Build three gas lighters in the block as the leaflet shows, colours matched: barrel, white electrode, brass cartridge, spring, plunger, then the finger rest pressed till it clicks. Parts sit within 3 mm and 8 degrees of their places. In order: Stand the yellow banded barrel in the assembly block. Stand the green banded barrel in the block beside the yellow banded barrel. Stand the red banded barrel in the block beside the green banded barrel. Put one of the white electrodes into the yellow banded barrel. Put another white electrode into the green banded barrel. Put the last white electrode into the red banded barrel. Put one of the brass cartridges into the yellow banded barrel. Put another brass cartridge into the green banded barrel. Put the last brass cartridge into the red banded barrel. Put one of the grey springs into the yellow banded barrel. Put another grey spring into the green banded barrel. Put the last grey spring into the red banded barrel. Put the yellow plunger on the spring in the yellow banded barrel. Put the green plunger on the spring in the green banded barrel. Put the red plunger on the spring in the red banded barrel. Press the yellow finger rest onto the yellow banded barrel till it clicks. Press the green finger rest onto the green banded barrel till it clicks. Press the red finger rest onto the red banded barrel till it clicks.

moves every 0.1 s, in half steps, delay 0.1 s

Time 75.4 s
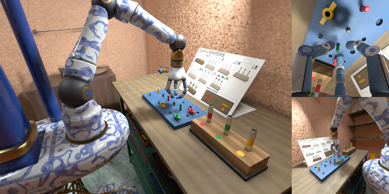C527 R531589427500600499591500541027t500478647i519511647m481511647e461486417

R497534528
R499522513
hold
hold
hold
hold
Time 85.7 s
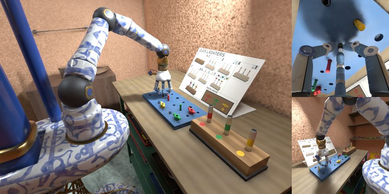C527 R519602460500600500591500541016t500483645i513508644m487507644e454498433

Rt500503501i497499501m503499501
R500500500t500499500i499500500m503498500
Ri501500500m504498500
Rt500504499i496498498m504498498
R500496500t500509497i491495495m508495495
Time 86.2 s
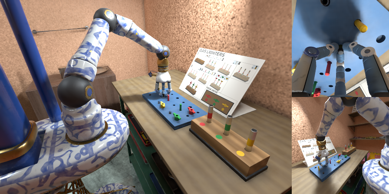C527 R519604460500600500591500541011t500487646i512507646m488507647e455499433

R500492500t500510496i488493494m510494494
R500480500t500507496i491495495m507496495
R500470500m507496496
R500464500t500506497
R500464500e490488492
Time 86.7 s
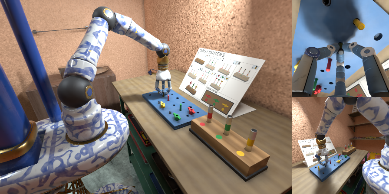C527 R519600460500600500591500541007t500489646i511507646m490506645e454497432

R499476498e492494498
R500492500
hold
hold
R503480493
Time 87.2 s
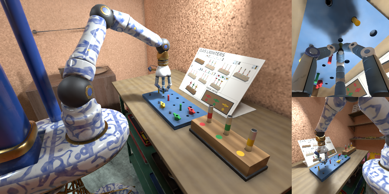C527 R519595460500600500591500541007t500489646i511507646m490506645e452495431

R508462483
R519448459
R529444438
R537448421
R542454411t500507496i492494495m508497496e517474460
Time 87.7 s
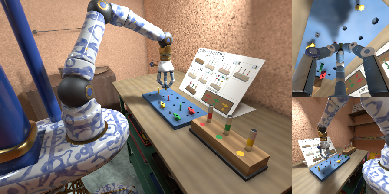C527 R523585452500600500591500541007t500489646i511507646m490506645e453490425

R541460406t500508496i491494495e519480464
R543464405i490493494m509496495e523484466
R545468404t500509496i489493494m510495495e528486465
R546470403e530490466
R546470403500500500500e531492468
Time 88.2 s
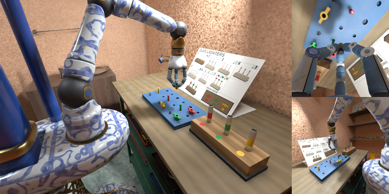C527 R534575428500600500591500541007t500489646i511506646m490506645e459484415

R545470404i489493493e534496471
R544470402e536498472
R544472402e538502470
R545474404e541506471
R545480404e544510472
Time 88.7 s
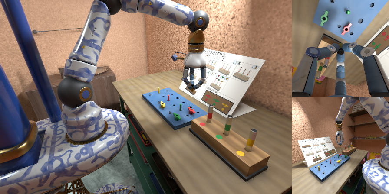C527 R546567402500600501591500540007t500490646i511507646m490506646e468483406

R540488412e545514473
R535498425
R524512446
R515520469
R507516486
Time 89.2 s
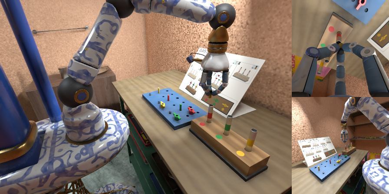C527 R556565380499600500591500540007t500490646i511507646m490506646e479486400

hold
hold
hold
hold
R498508501
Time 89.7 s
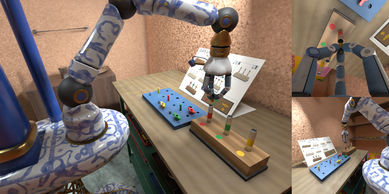C527 R557567379500600500591500540007t500490646i511507646m490506646e480487399

R498516501497500499500
R500518500
R499514498
R499510498
R500508500
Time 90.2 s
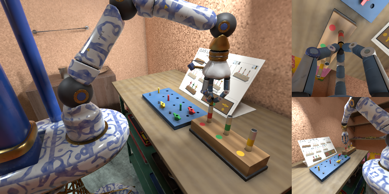C527 R556571378500600499591501540007t500490646i511507646m490506646e480487400

R500508500
R502510499
R500512500i488494493
R500512500
hold
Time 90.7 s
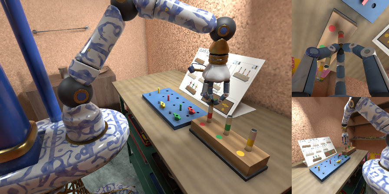C527 R557574379500600499591500540007t500490646i510507646m490506646e481488400

hold
R500500500
hold
Rt500507496i491495495m507497496
R500500500t500502499i497498499m503499499
R500502500t500499500i501500500m499500500
Rt500498500i501500500m499500500
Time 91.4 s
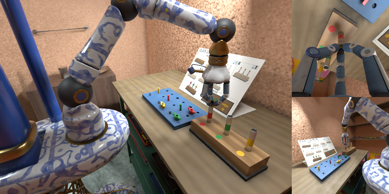C527 R557574378500600499591500540008t500489646i511507646m490507646e481488401

Rt500498500i501501500m498501500
Rt500498500i501501500
R500498500
R500488500t500498500
R500478500t500498500i501500500m499501500
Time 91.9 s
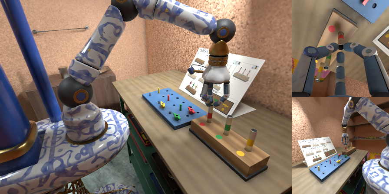C527 R557574378500600499591500540013t500486646i513508646m487508646e481488401

R498476501t500498500
R499480498i501500500m499500500
R499486498
hold
R500500500
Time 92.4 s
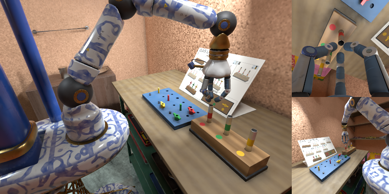C527 R556569378500600499591500540016t500484646i514509646m486508646e480487400

hold
Rt500499501i501500501m499501501
Rt500490504i509504504m491505504
Rt500469507i527515507m473516507
Rt500451503i545526503m455526503
Rt500450498i548528497m452528497
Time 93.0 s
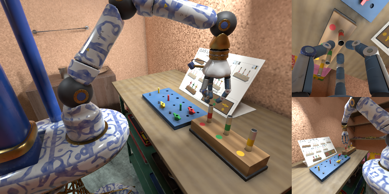C527 R556570378500600499591500540037t500473651i523513651m478513650e480487400

Rt500462493i534520493m465520493
Rm482510494
Rt500492497
hold
Rt500501500m500500499
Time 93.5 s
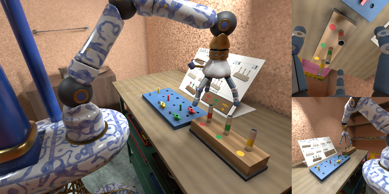C527 R556570378500600499591500540142t500419647i570541647m430540647e480487400

R500486500t500514500i495497500m505497500
R500468500i490494500m510494500
R500448500t500511500i490494500m511494500e492492498
R500432500t500506500i491495500m510494500e490490495
R501424502t500504500i491494500m510494500e489488490
